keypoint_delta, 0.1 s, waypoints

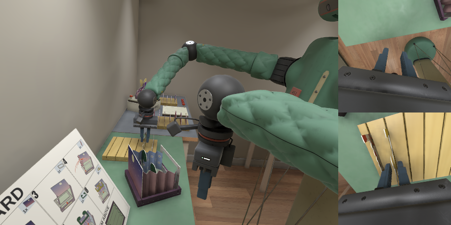R -81 448 845, 0 100 1, -100 0 -1, 16. L 105 295 351, 0 100 0, 40 0 92, 30. Camera 519, 3 33 94, 100 -8 0

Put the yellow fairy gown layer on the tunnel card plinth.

R499500501489499497515499497 L500500500
